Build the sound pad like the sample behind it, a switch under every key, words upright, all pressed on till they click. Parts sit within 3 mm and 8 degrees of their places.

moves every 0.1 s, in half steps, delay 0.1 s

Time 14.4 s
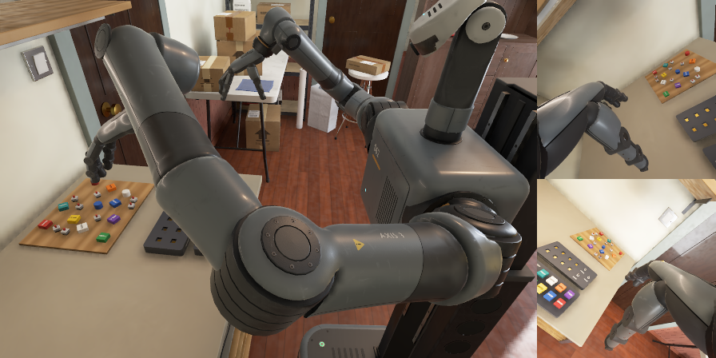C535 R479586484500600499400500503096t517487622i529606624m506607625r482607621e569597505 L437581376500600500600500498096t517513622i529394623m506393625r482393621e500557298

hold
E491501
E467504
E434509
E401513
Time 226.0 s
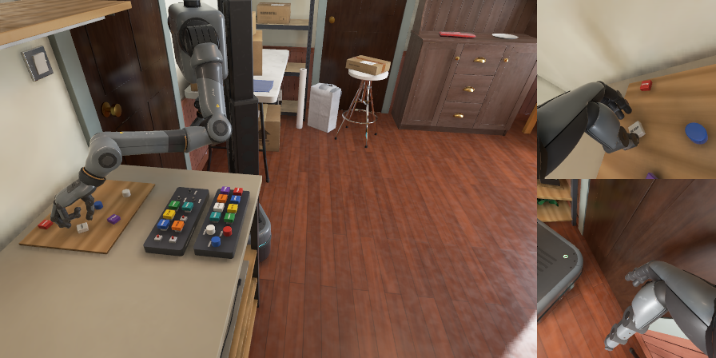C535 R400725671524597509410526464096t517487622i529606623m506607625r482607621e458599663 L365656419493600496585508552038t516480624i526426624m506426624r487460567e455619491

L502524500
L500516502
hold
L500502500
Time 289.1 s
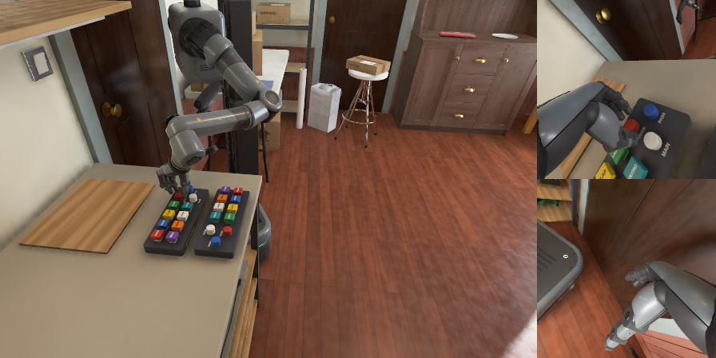C535 R400725671524597509410526464096t517487622i529606623m506607625r482607621e458599663 L429651449500600499580500440032t517477623i526429625m506429624r487459566e497602503

hold
Lt500495500i500505500m500505500
Lt500490500i499510500m500511500
Lt500489500i499511500m500511500
Lt500496499i500502499m500501499
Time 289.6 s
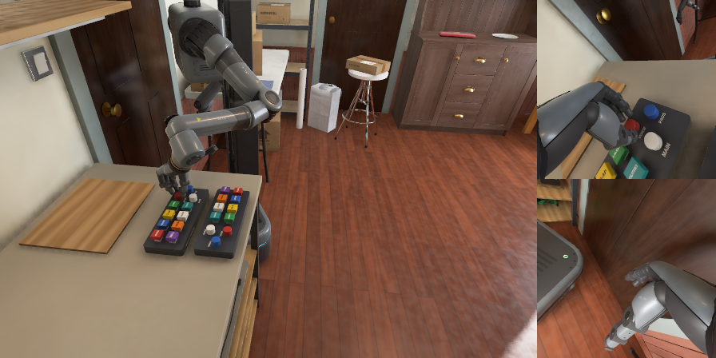C535 R400725671524597509410526464096t517487622i529606623m506607625r482607621e458599663 L429652449500600500580500440016t517469624i525437625m506438625r487459566e497602503

Lt502480493i499509497m500508496r500500498
Lt505465482i499516493m500517491r500500497
Lt508454470i498525489m500525487
Lt506469479i498520491m500517491r500500497
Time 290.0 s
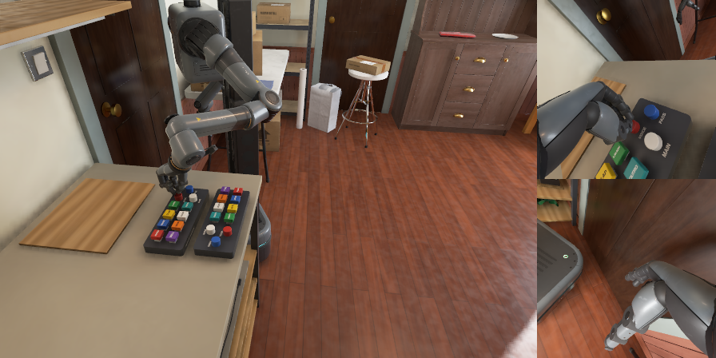C535 R400725671524597509410526464096t517487622i529606623m506607625r482607621e458599663 L429651449500600500580500440000t518449616i524443622m506449619r487459564e497602503

Lt504479487i499517493m500510496r500500497
Lt498518508i500495503m500491507r500501504
Lt498517506i501494502m500490506
Lt498512505i500496502m500492505r500500503
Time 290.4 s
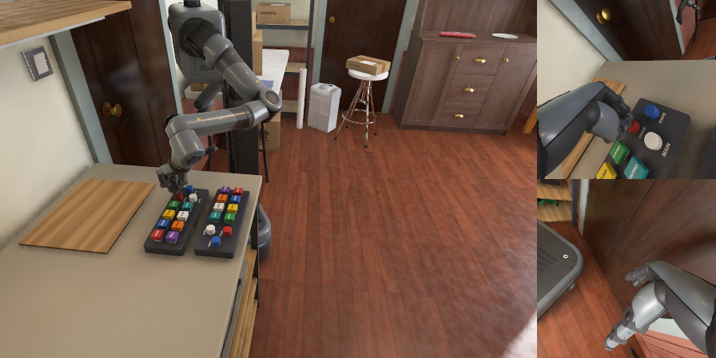C535 R400725671524597509410526464096t517487622i529606623m506607625r482607621e457599663 L429651449500600499580500440000t518456620i524442624m506447623r487460565e497602503

Lt498510502i500498501m500495502r500500501
Lt500504501i500502500
Lr500500501
Lt500501501m500497502
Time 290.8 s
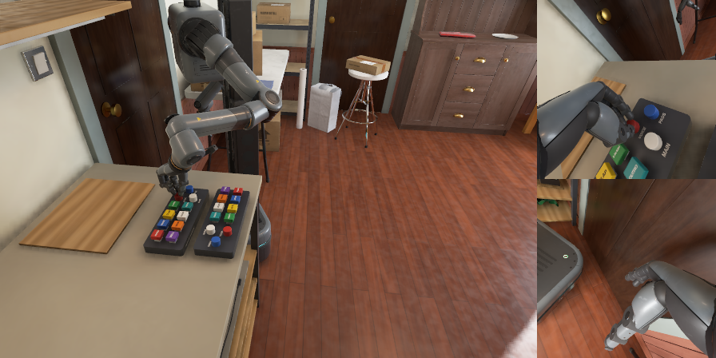C535 R400725671524597509410526464096t517487622i529606623m506607625r482607621e457599663 L429651449500600499580500440006t516465623i525441625m506444624r487460567e497602503

Lt500500501i500501500
L500502500
L500504500t501499501i500501500m500496502
L500508500t501499500
L502516500
L504520499m500495503
L505526497t500499500
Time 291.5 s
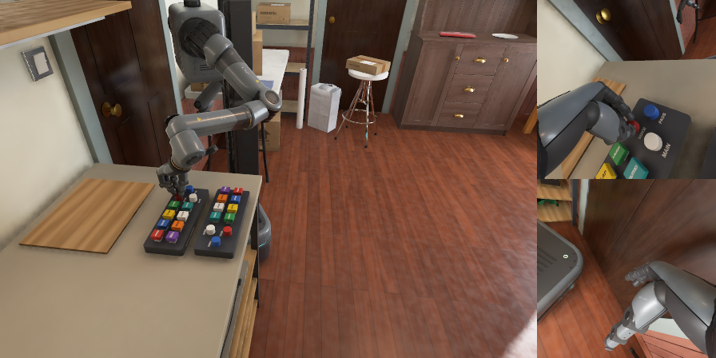C535 R400725672524597509410526464096t517487622i529606623m506607625r482607621e457599663 L429652449499600499580500440005t517465624i524442625m506445622r487460567e496602504

L505528497m500493504
L507530496
L505524497m500492505
L503514497t500498500m500491506
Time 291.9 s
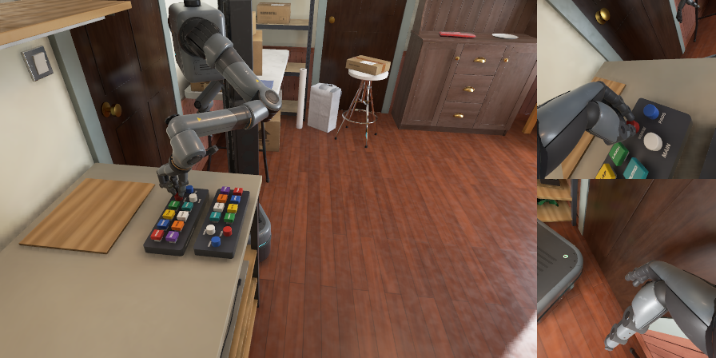C535 R400725672524597509410526464096t517487622i529606623m506607625r482607621e457599663 L429652449499600498580500440005t517465624i524442625m506445622r487460567e496603504

L501506498
L500502498m500491506
L500500500m500491506
hold
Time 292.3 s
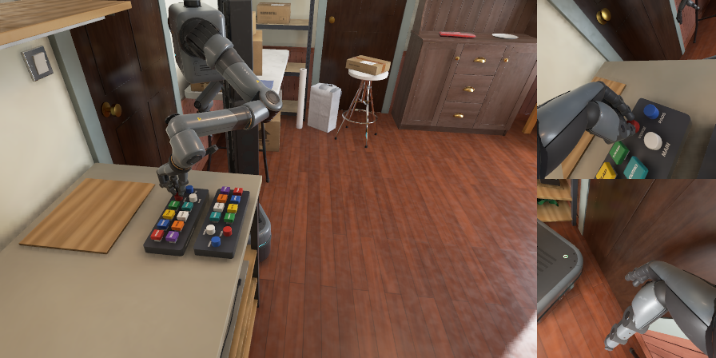C535 R400725671524597509410526464096t517487622i529606623m506607625r482607621e457599663 L430651449500600499580500440005t517463624i525442625m506443625r487460567e497602503

Lt500501500m500491505
Lm500491504
hold
Lt500505500i500496500m500486503
Lt500510500i501491500m500478502
Lt500512500i501488500m500473501
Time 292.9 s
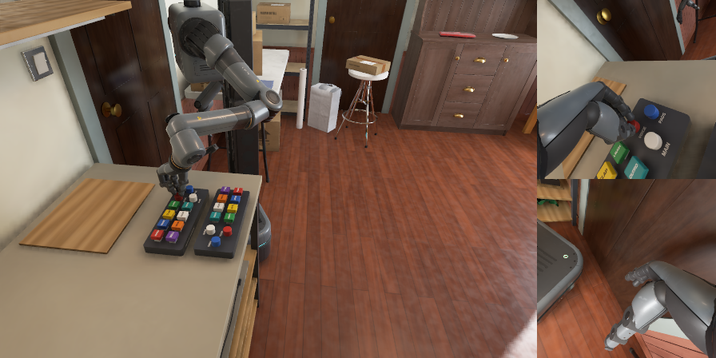C535 R400725671524597509410526464096t517487622i529606623m506607625r482607621e457599663 L430651449500600499580500440009t517466624i525440625m506441625r487460567e497602503

Lm500475500
Lm500497498
Lm500509498
Lm500512499
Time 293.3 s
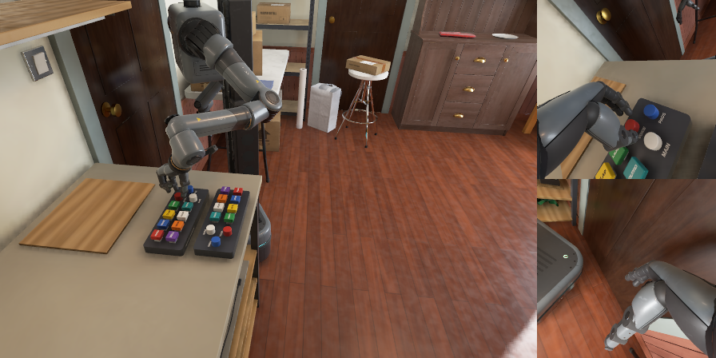C535 R400725671524597509410526464096t517487622i529606623m506607625r482607621e458599663 L429652449500600500580500440035t517476624i526430625m506419626r487460567e497602503

hold
hold
hold
L500486500t500506500i501494500m500495500
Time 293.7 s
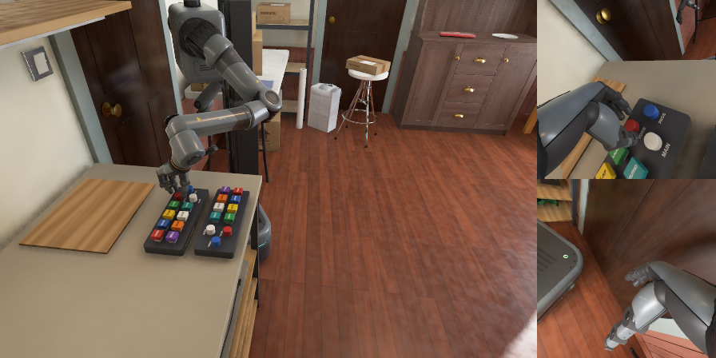C535 R400725671524597509410526464096t517487622i529606623m506607625r482607621e458599663 L429652449500600500580500440031t517477624i526430625m506429625r487460567e497602503

L500468500t500511500i501489500m500489500
L503444495500498500500t500516500i501484500m500485500
L507426488500496500500t500515500i501486500m500485500
L516416472502490500500
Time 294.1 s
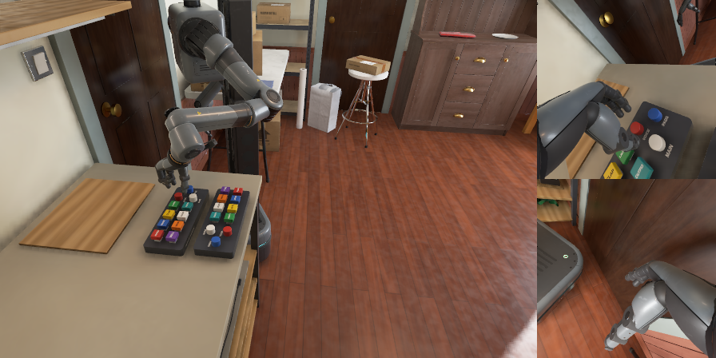C535 R400725671524597509410526464096t517487622i529606623m506607625r482607621e458599663 L430642448500600499581500441055t517489624i527417625m506417625r487460567e498600502

L526416455502484500500
L535426438500478500500i500498500
L541440429500474500500
L545454419500470500500
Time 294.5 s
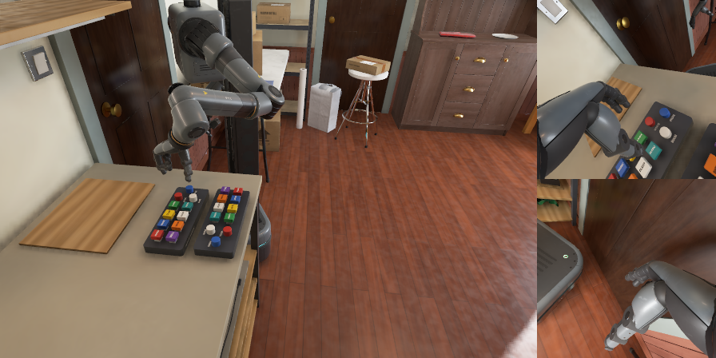C535 R400725671524597509410526464096t517487622i529606623m506607625r482607621e457599663 L436625437500600500588500452070t516496624i527410625m506410625r487460567e498595496

L548464415500468500500
L548476417500468500500
L545484421500470500500
L538492433500476498500
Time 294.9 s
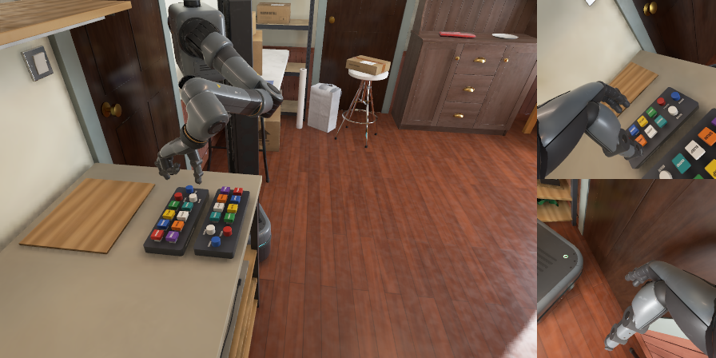C535 R400725671524597509410526464096t517487622i529606623m506607625r482607621e457599663 L446619420499600501597501474070t516496624i527410625m506410625r487460567e496591489

L531498447498480499500
L520502464498486499500
L511502479500492500500
L506502490
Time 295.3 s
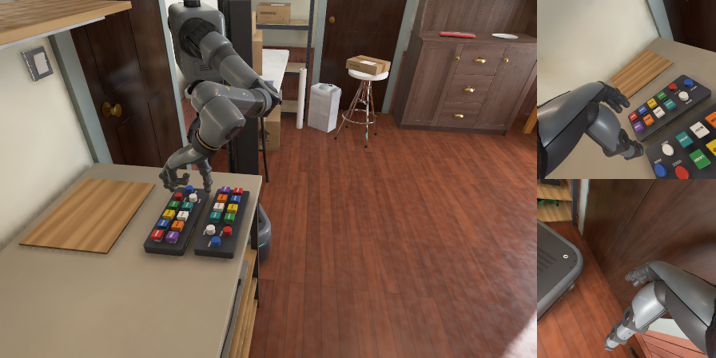C535 R400725671524597509410526464096t517487622i529606623m506607625r482607621e457599663 L452618409500600501599500487070t516496624i527410625m506410625r487460567e494589485

hold
L500500500498500499500
hold
hold
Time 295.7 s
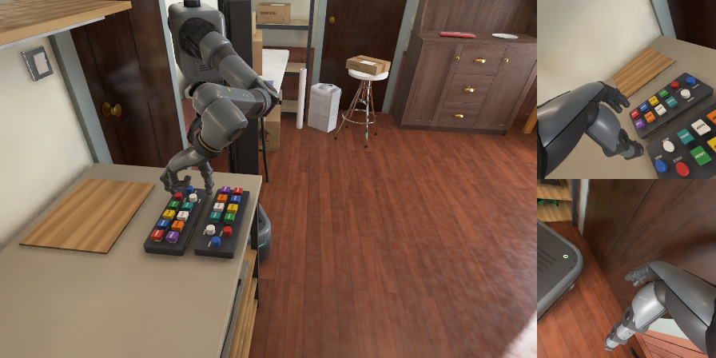C535 R400725671524597509410526464096t517487622i529606623m506607625r482607621e458599663 L453618408500600500599500488070t516496624i527410625m506410625r487460567e494589485

hold
hold
hold
hold
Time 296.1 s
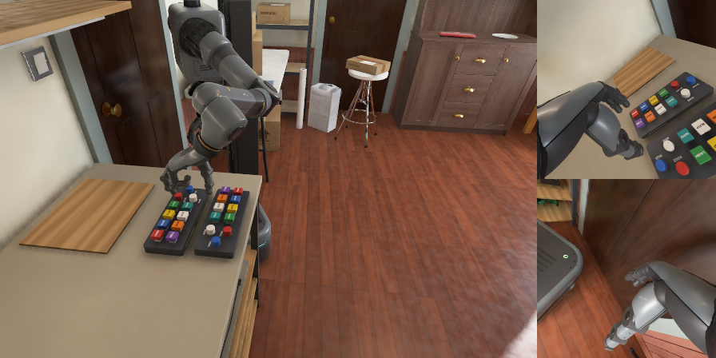C535 R400725671524597509410526464096t517487622i529606623m506607625r482607621e458599663 L453618408500600500599500488070t516496624i527410625m506410625r487460567e494589486

hold
hold
hold
hold
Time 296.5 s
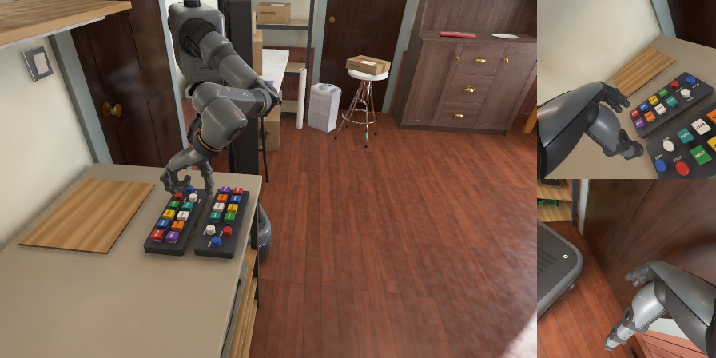C535 R400725671524597509410526464096t517487622i529606623m506607625r482607621e458599663 L453618409500600500599500488070t516496624i527410625m506410625r487460567e494589486

done
